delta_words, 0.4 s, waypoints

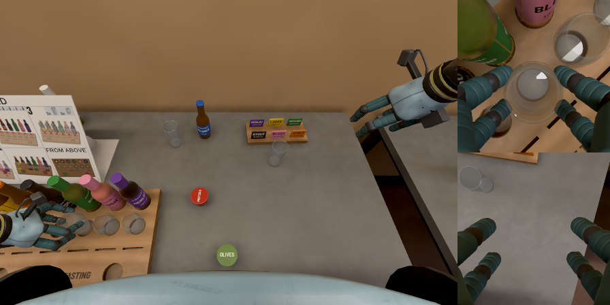R 331 342 300, -6 96 29, 98 0 20, 66, tips 19 -41 131, 19 41 131, -19 41 131, -19 -41 131. L -422 548 129, 28 91 30, 73 0 -68, 34, tips 19 24 131, 19 -26 131, -19 -28 131, -19 28 131. Base. Head 0 57. Camera 1467, 0 84 54, 100 0 0

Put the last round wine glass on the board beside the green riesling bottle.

R right 0 open 1t500500500i500500500m500500500r500500500 L left 1 down 16 tipnear 1 tipleft 1 close 15t500492498i500514496m500515496r500485496 B500500500 E500500
